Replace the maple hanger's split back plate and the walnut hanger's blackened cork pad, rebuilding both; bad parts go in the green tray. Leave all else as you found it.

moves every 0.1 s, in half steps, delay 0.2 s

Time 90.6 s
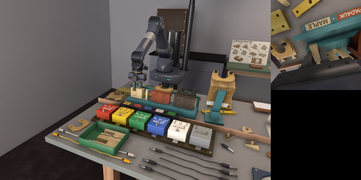C523 R503623535500600499590500457029e536518598

R501444502
R502432506
R504444518
R506470538500500500505
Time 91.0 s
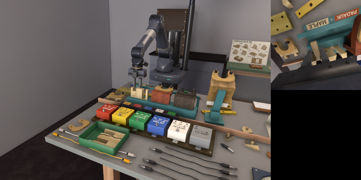C523 R503612535500600499590500457029e538513602

R512492566
R518510591
R521522605
R521528607
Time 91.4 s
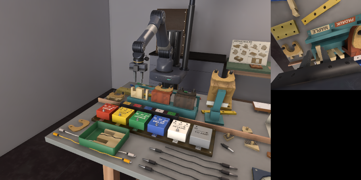C523 R505609545500600499590500457034e540508608

R520536603502500499500
R520544597
R520548597
R519548595
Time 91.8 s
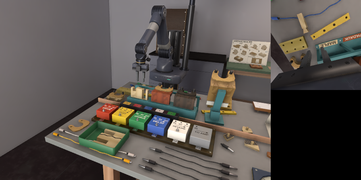C523 R510618570500600499590500457034e542499621

R515540583
R513534570
R510524547
R506514530
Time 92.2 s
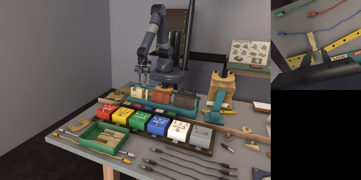C523 R514628588500600499590500457034e541498625

hold
R501500504
hold
hold
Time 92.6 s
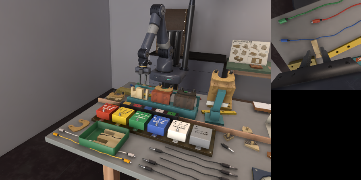C523 R515629592500600500590500457034e541498626

hold
hold
R498500501
hold
R500500500
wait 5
R501510502
R500522500
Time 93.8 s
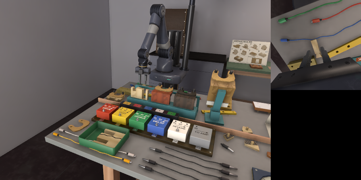C523 R515630592500600500590500457034e541498625

R500534500500502500500
R500542500
R501538502
R500524500
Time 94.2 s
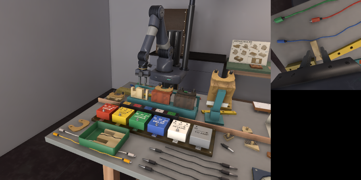C523 R515635592500600500590500456034e538500622

hold
R501502502
R501500502500500500475
hold
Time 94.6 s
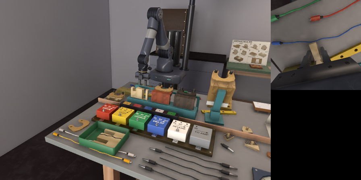C523 R515640591500600500590500456034e535503618

hold
hold
hold
hold
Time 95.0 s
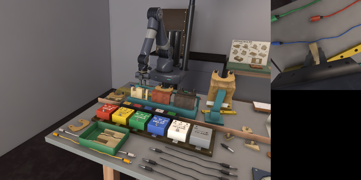C523 R515640591500600500590500456019e535503618

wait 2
R500484500
R500468494
R502448474502500499500
R501432453504500499500
R502424438506500498500
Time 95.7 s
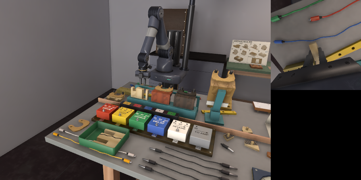C523 R515634589500600500590500456019e539500621

R504422429507500496500
R502420423507500496500
R502424425507500496500
R502430419507500496500
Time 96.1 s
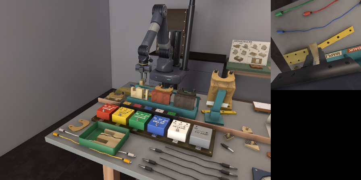C523 R515617574502600505590500456019e545498622

R502442413507500496500
R504458404507500496500
R502472400507498496500
R503478396509498495500
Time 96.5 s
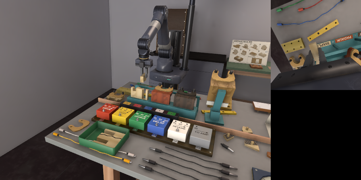C523 R516604554505599511590500456019e545502614

R503482398509500495500
R501490409507500496500
R500498426504500499500
R500504451502500499500
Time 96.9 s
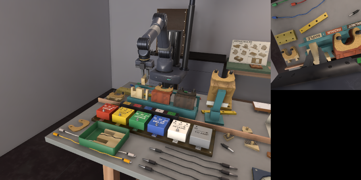C523 R517600533509598518590500456019e542517597

R502506474
R501504489
hold
R499498503
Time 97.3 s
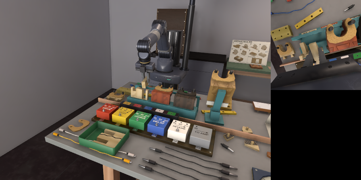C523 R517602525509598520590500456019e541524590

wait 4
R499496503
hold
hold
hold
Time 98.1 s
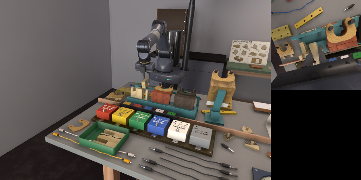C523 R517601525509598519590500456019e541524591

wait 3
R501508504
R503516503
R501516502
R501510502
R502506506
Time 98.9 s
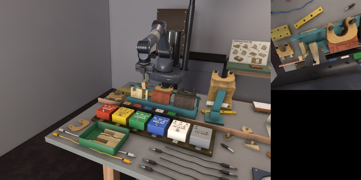C523 R517604525509598519590500456019e541525590

R503500509
R503498509
R503500508496500501500
R503504509489500504500
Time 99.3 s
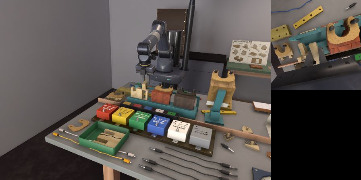C523 R517605526509598519590500456019e541524591

R503506509482500508500
R503508509479500511500
R503508509479500511500
R501508508485500507500
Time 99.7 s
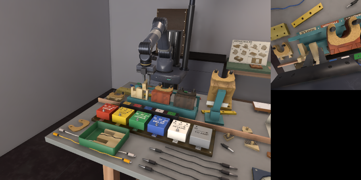C523 R518606527504600509590500456019e544516597

R499508504494500502500
hold
hold
hold
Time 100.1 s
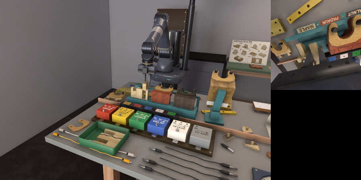C523 R518608527500600499590500457019e545513600

R499508504
R499520504
R499528503
R499532504
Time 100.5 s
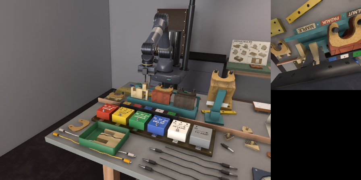C523 R518610527500600499590500457019e545513599

R499534504
R501534504
R501532504
R501528504
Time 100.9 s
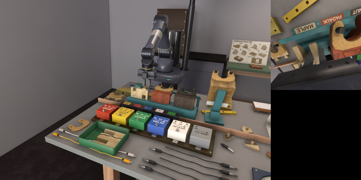C523 R518616527500600499590500457019e544515597

R501522502
R501516502
R499508503
hold
